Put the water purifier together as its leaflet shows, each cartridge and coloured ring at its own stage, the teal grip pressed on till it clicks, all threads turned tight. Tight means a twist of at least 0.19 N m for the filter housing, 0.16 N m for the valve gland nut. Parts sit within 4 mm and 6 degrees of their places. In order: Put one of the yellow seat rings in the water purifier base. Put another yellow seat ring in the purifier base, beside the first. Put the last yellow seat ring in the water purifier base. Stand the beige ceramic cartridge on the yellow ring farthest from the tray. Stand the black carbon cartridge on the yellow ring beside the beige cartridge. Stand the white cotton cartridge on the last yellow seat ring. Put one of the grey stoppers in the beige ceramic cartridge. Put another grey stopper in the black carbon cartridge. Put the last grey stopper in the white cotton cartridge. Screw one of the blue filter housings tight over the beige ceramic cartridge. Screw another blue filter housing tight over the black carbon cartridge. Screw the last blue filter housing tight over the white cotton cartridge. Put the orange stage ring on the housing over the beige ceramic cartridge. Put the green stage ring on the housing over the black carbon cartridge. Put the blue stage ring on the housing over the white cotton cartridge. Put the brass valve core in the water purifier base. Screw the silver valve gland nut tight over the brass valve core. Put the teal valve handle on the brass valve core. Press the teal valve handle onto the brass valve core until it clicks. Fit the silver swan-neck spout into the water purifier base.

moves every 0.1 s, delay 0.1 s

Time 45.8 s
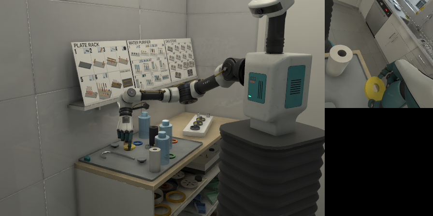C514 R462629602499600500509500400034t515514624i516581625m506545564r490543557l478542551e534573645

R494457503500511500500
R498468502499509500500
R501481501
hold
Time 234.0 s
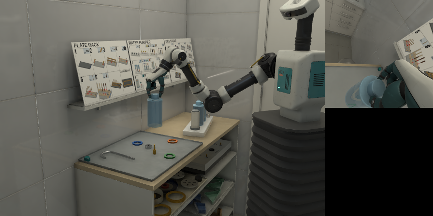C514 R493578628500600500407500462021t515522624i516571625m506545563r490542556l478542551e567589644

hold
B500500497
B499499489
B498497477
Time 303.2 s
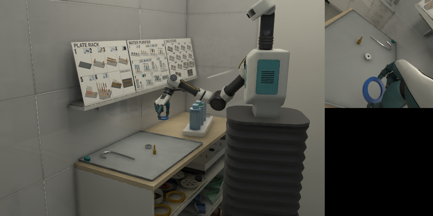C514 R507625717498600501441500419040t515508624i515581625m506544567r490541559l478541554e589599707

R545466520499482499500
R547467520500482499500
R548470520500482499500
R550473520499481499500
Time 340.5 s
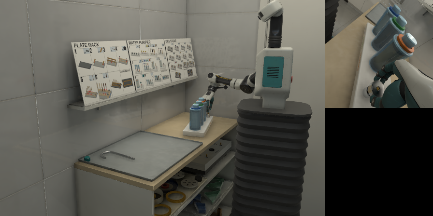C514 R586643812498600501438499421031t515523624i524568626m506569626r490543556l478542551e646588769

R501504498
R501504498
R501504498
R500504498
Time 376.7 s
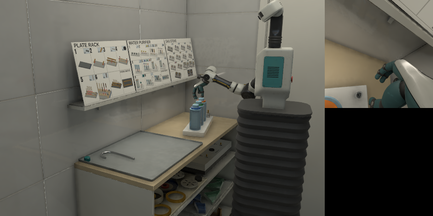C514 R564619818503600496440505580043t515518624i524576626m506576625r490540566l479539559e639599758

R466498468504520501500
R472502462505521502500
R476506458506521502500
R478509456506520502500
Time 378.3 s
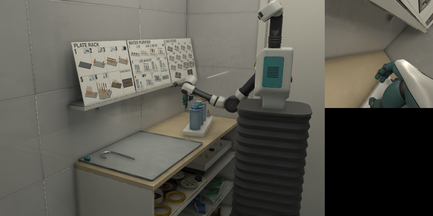C514 R541626782497599510496490599043t515518624i524576626m506576625r490540566l479539559e608609714

R498498496501500500500 B511534528
B515545537
B518553544
B519559550
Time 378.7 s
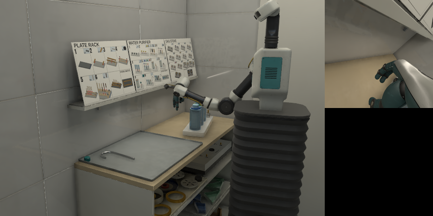C514 R517626755496599510486489598043t515518624i524576626m506576625r490540566l479539559e591609695

B520562552
B520562552
B518558549
B516554545
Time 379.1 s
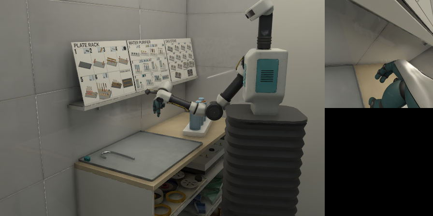C514 R487626714495599510471489595043t515518624i524576626m506576625r490540566l479539559e570609666

B514544537
B512534529
B508521519
B504510509
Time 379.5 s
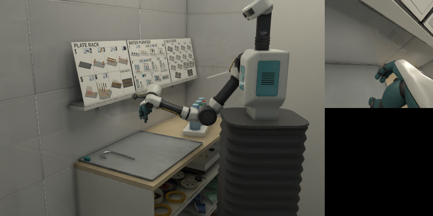C514 R473626686494599510463489592043t515518624i524576626m506576625r490540566l479539559e560609648

B505507507
B511513513
B519524524
B527534534
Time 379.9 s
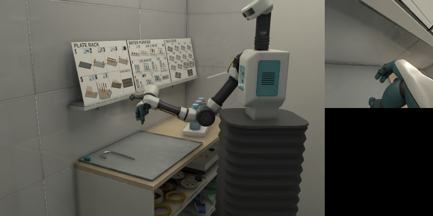C514 R467626678493599508459490591043t515518624i524576626m506576625r490540566l479539559e554609640

B534542543
B538548548
B540552552
B540552552
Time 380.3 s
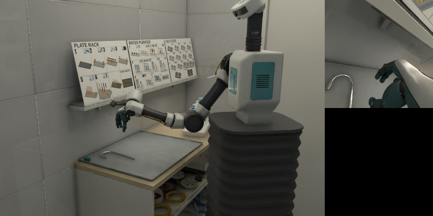C514 R442626636492599508447489584043t515518624i524576626m506576625r490540566l479539559e534609611

B539550551
B536546547
B531539539
B525531531
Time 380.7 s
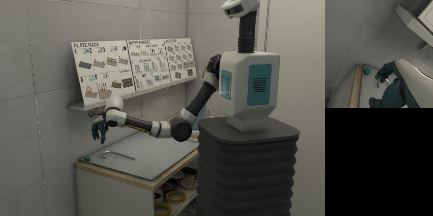C514 R424626593491599507436489576043t515518624i524576626m506576625r490540566l479539559e519609582

B517521522
B508511512
hold
hold
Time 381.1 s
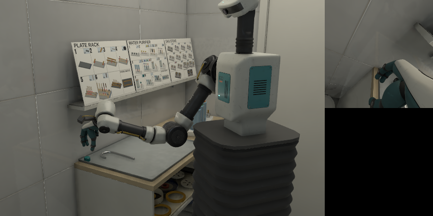C514 R420626579491599507433489574043t515518624i524576626m506576625r490540566l479539559e516609573

hold
hold
hold
hold
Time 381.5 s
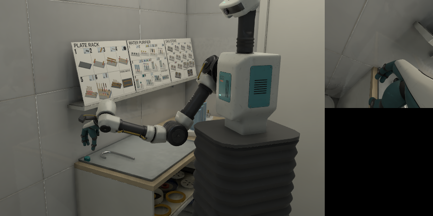C514 R420626580491599506433489574043t515518624i524576626m506576625r490540566l479539559e515609573

hold
hold
hold
hold
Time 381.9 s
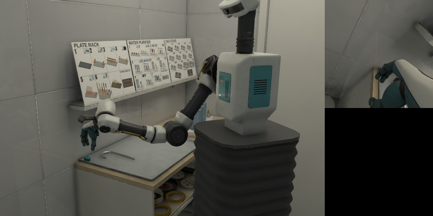C514 R420626580491599506433489574043t515518624i524576626m506576625r490540566l479539559e515609573

R504505509501504500500
R506513521502508499500
R506522535502511500500
R503525544501512501500
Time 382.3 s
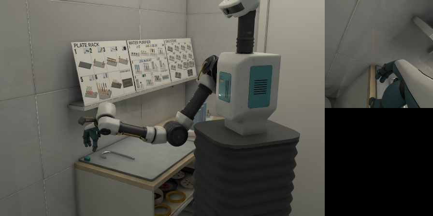C514 R422631588492599509440488579043t515518624i524576626m506576625r490540566l479539559e516610577

R497526549500510503500
R490524550498508505500
R483521549496504508500
R478518547495502509500
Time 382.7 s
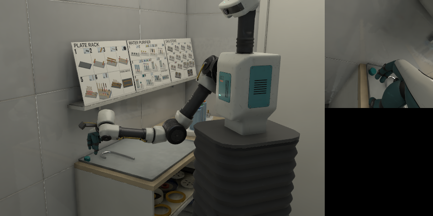C514 R417642608487599507450487586043t515518624i524576626m506576625r490540566l479539559e515611592

R475517546494500510500
R475517544494499511500
R480517535495499509500
R487515523496499506500
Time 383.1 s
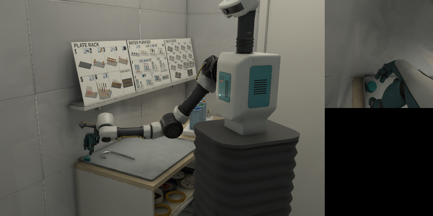C514 R407650625475597500451488587043t515518624i524576626m506576625r490540566l479539559e513608603

R493509511498499504500
hold
hold
hold
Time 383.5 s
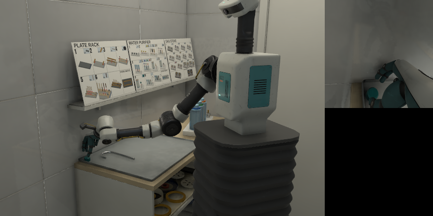C514 R405653628472596498451488586043t515518624i524576626m506576625r490540566l479539559e512608605

R501498499
R501502499
R501508499
R501513500
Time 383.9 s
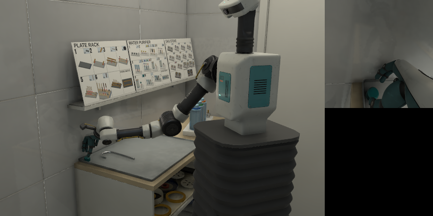C514 R405654627472596498451488586043t515518624i524576626m506576625r490540566l479539559e512608604

R501513500
R501511500
R502509499
R502506499
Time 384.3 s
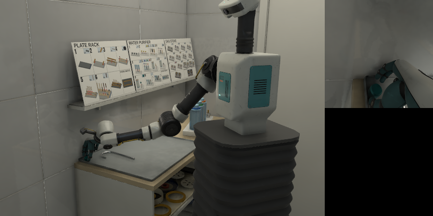C514 R405660628472596498451488586043t515518624i524576626m506576625r490540566l479539559e511607603

hold
R501499499500501500500
Rt500499500
Rt500511500i500488500m500488500
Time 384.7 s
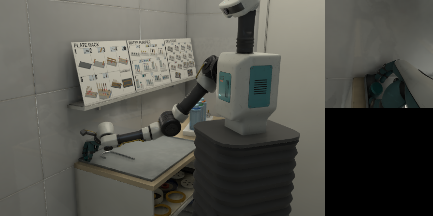C514 R405660628472596498452488587043t515518624i524576626m506576625r490540566l479539559e511607603

hold
Rt500512500i500487500m500488500
Rt500503500m500499500
Rt501507498i499496498m500497498r500500499
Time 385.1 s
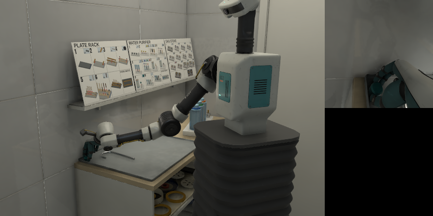C514 R405660628472596498452488587026t515525625i524566626m506566626r490540566l479539559e511607603

Rt501514496i499493498m500493497r500500497l500500497
Rt502521493i498491496m500490496l501500497
Rr500500497
Rt502521494i498489497m499490497r500500497l501501498
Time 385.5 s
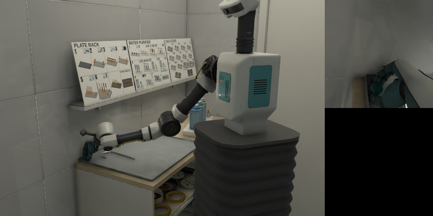C514 R405661628472596498452488587024t515527624i524566625m507566625r490540563l479539557e511607603

Rt502520494l500500498
Rm499489496r500500497l500500498
Rm500490496r500500497l500500498
hold
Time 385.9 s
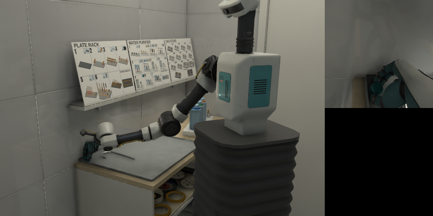C514 R405661628472596498452488587024t515527624i523566626m506565625r491540560l479540554e511607603

R501497499r500501497l500501498
R501489499
R502479498
R508469492499500499500t501520494r499501499l500501499
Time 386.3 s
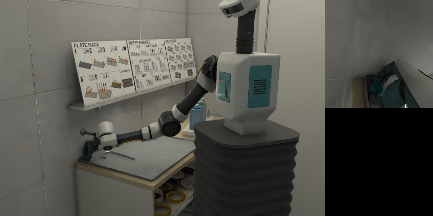C514 R405657627472596498452488587024t515527624i523566626m506565625r491541557l479541552e511607603

R516466483497500497500t501517496i499490497m500492497l500501499
R524467472495500495500t501515496i499491497r499501499
R529470466495500493500t501517495i499490497r500502499
R533468467t501520494m500491496
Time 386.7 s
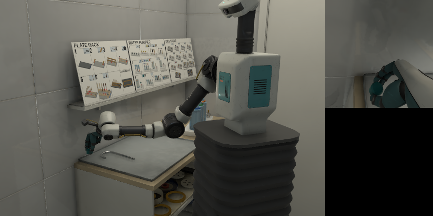C514 R413645618477597493452495587024t515526624i524565625m506565625r490542556l478542551e517611604

R534462474499498497500t502521494i498490497m500490496
R534456485502496500500
R532452493504495503500
R532450498506495505500
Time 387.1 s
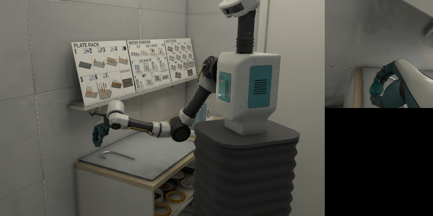C514 R426629611477597494448493585024t515526624i523565625m507565625r490543556l478542551e524615605

R530449501507495506500
R528450504508495506500
R526451505508495507500
R522459505507495506500
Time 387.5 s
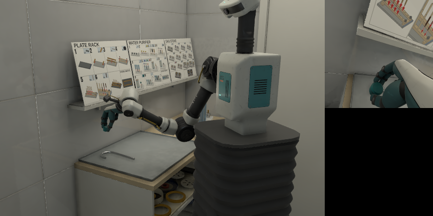C514 R437610613469595502444480580024t515526624i523565625m507565625r490543556l478542551e529616611

R517468504506496505500
R509482502
Rt501515496i499492498m499493498l500500499
hold
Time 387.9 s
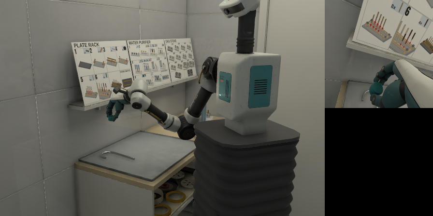C514 R441602615464593505442474577024t515526624i523565625m506565625r490543556l478542551e530615614

hold
hold
hold
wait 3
R500499499 B499499496
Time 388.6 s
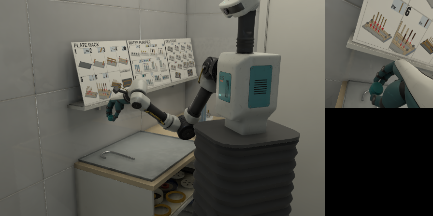C514 R441602615465593505442474577024t515526624i524565626m506565626r490543556l478542550e530615614

B495494485
B490488470
B485482455
B481478442
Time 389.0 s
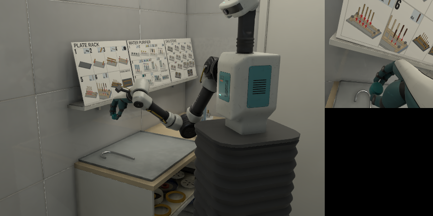C514 R448602630465593508448474581024t515526624i524565626m506565626r490543556l478542550e538615624

B478475434
B476473429
B476473428
B478474431
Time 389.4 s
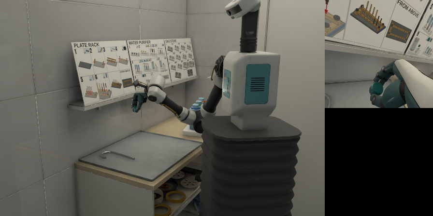C514 R473602669467593515466474590024t515526624i524565626m506565626r490543556l478542550e559615644

B481477440
B484481452
B488487465
B494493482
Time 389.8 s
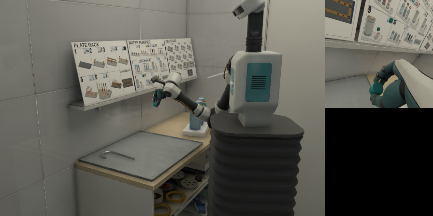C514 R497602693470593519479474594024t515526624i524565626m506565626r490543556l478542550e577615655

B498496490
B498492484
B496485469
B494477453
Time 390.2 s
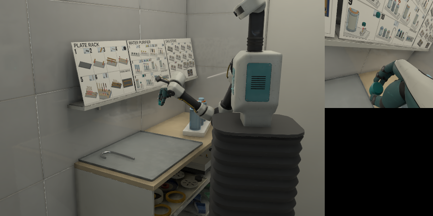C514 R503602700471593522485473595024t515526624i524565626m506565626r490543556l478542550e583615660

B492471441
B491466432
R502498499 B490465428
B490466428
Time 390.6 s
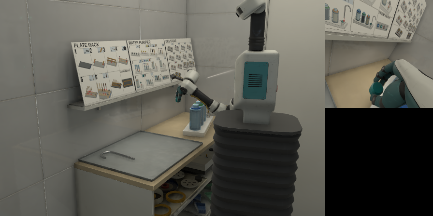C514 R535603730476593526503474597024t515526624i524565626m506565626r490543556l478542550e605615674

B490468432
B491471440
B493477453
B496485468
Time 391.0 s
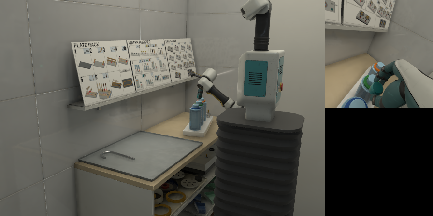C514 R568602749480593530520474595024t515526624i524565626m506565626r490543556l478542550e626615681

B498493484
Rt501516496m500492497
Rt501517496i499491498
hold
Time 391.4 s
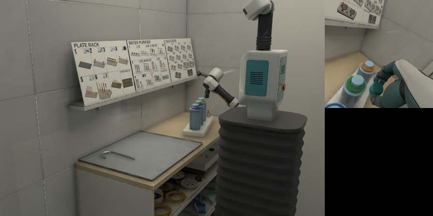C514 R573602750481593531522474594024t515526624i524565626m506565625r490543556l478542550e629616681

hold
hold
hold
hold
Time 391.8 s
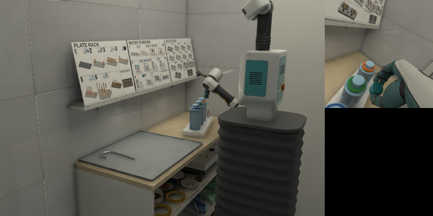C514 R573602751481593530522474594024t514526624i524565626m506565625r490543556l478542550e630615682

hold
hold
hold
R500499512500497499500
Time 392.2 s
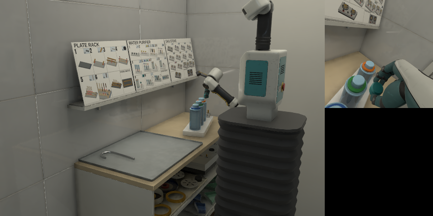C514 R573602751481593531522474594024t514526624i524565626m506565625r490543556l478542550e630615682

R501499527500495498500
R502500542500492497500
R502501551500490497500t503519495i498490497m500491496
R503502556500489498500t503521494i498489497m500490496
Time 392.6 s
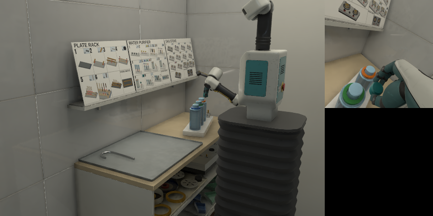C514 R574603766482594528512473596024t515526624i524565626m506565625r490543556l478542550e640606695

R505501557499489499500
R508502556498489499500
R510504556498490500500
R515508555496492501500
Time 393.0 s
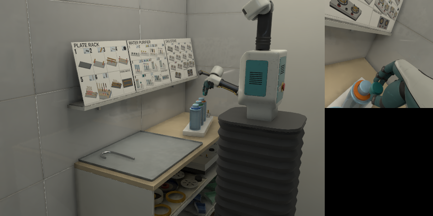C514 R576605789480595523497476597024t515526624i524565626m506565625r490543556l478542550e647593707

R520512553494494503500
R521522544494495504500
R520534537495497504500
R515546525496498503500
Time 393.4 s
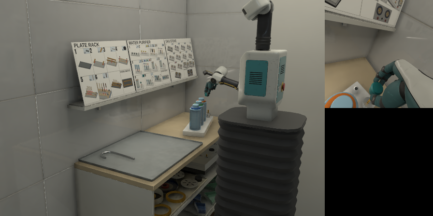C514 R584614807475596512491485598024t515526624i524565626m506565625r490543556l478542550e645587712

R509549514
R504545506499499500500
R501534501
R500519499
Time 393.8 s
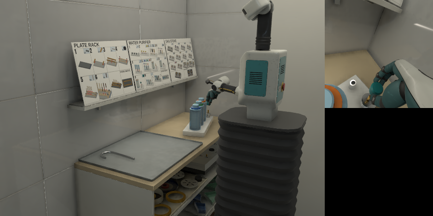C514 R586632812474596509490488599024t515526624i524565626m506565625r490543556l478542550e638591710

R500507498
hold
hold
hold
hold
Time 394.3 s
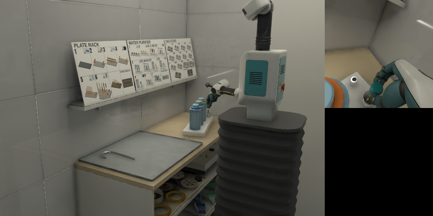C514 R586634812474596510490487599024t515526624i524565626m506565625r490543556l478542550e637592709

hold
R500500498499500501500
R500502498498500502500
R500504498
R500504498499500502500
R500504498
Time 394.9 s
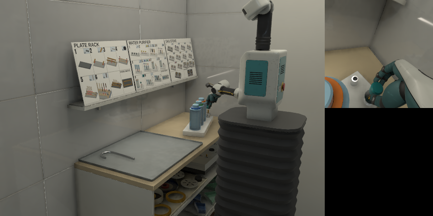C514 R586636812472596508490489599024t515526624i524565626m506565625r490543556l478542550e636592709

R501504498
R501504498
R500504498
R500504498
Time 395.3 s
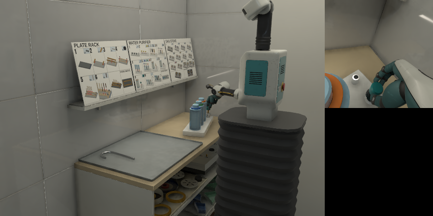C514 R586638812471595507490490599024t515526624i524565626m506565625r490543556l478542550e636592709

R500503498
hold
Rt501521494
hold
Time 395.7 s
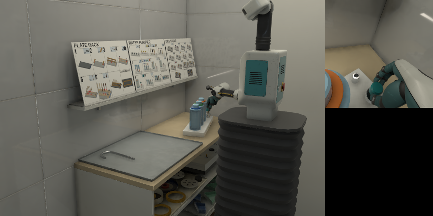C514 R586640812471595507490489599024t515526624i524565626m506565625r490543556l478542550e635592709

hold
Rt501519495i499490497m500492497
Rt501515496i499492498m500494498
R501497498
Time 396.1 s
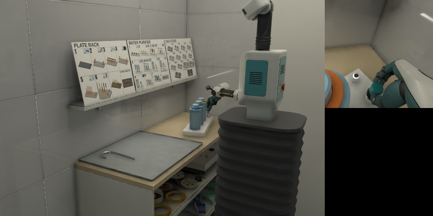C514 R586640812471595507490489599024t514526624i524565626m506565625r490543556l478542550e635592709

hold
hold
hold
Rt501509498i499495499m500496499
Rt500502500i500499500m500499500
